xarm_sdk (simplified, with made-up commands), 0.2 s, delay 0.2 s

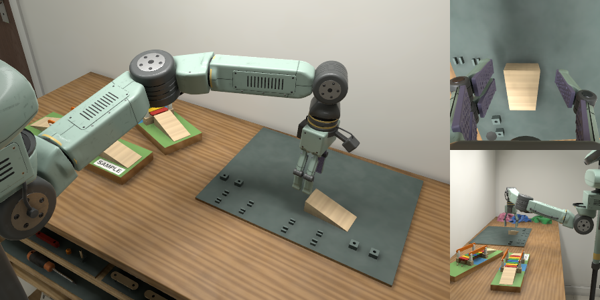R 700 -392 90, 0 0 -100, 99 -13 0, 76. Base. Camera -32 -551 693, 71 38 -60, 49 -87 2
arm.set_servo_cartesian([700.1, -392.3, 89.7, -179.8, -0.1, 82.7])
arm.set_gripper_position(537)
base.move(0.0, 0.0, 0.0)

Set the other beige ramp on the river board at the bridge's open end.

arm.set_servo_cartesian([690.8, -428.4, 65.6, -180.1, 0.2, 82.7])
base.move(0.0, -0.2, 0.0)
